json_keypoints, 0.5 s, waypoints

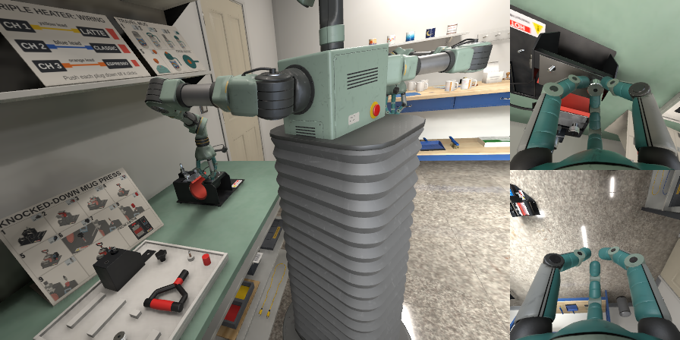R 105 -587 1096, 0 0 -100, 100 -6 0, 14, tips 0 -15 147, 13 8 146, -13 7 146. L 544 208 965, 0 0 -100, -99 15 0, 21, tips 0 19 147, 16 -8 147, -16 -9 146. Base. Camera -414 623 1372, 76 -53 -38, -61 -78 -15
{"right": {"points": [105.1, -587.3, 1215.6, 87.8, -586.2, 1095.6, 121.9, -588.2, 1095.6], "thumb": [0.0, -15.3, 146.9], "index": [12.9, 7.5, 146.4], "middle": [-13.0, 7.5, 146.4]}, "left": {"points": [544.8, 207.9, 1084.8, 524.1, 211.0, 964.9, 564.7, 204.9, 964.8], "thumb": [0.0, 19.0, 146.8], "index": [16.5, -8.4, 146.7], "middle": [-15.6, -9.2, 146.2]}, "base": [0.0, 0.0, 0.000]}

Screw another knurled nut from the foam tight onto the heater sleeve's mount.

{"right": {"points": [105.0, -587.5, 1215.5, 87.6, -586.4, 1095.6, 121.8, -588.4, 1095.5], "thumb": [0.0, -15.2, 146.9], "index": [13.2, 8.1, 146.7], "middle": [-13.3, 8.1, 146.7]}, "left": {"points": [544.6, 207.9, 1086.8, 530.4, 185.3, 966.9, 558.0, 230.6, 966.8], "thumb": [0.0, 24.2, 146.3], "index": [21.7, -12.0, 146.5], "middle": [-21.8, -12.2, 146.2]}, "base": [-0.1, 0.1, 0.000]}
